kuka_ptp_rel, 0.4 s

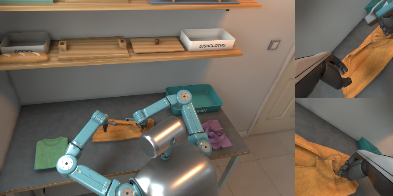R joints 143 20 -112 110 90 -100 139, 552 -137 842, 0 0 -100, 55 -84 0, 0, tips 9 46 123, 21 43 123, 2 54 127. L joints 122 37 -80 100 80 -73 35, 626 98 901, -1 -1 -100, -86 51 0, 21, tips 15 -29 124, 21 -64 126, 4 -65 126. Torso joints 79. Base. Camera -243 492 1950, 59 -48 -64, -59 -81 7

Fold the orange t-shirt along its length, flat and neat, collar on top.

R: PTP_REL {A1 -0.04, A2 -1.55, A3 -0.27, A4 -0.46, A5 1.19, A6 -0.04, A7 2.07}
L: PTP_REL {A1 0.08, A2 0.03, A3 0.05, A4 0.03, A5 0.05, A6 -0.05, A7 0.00}
L: GRIP(21.7)
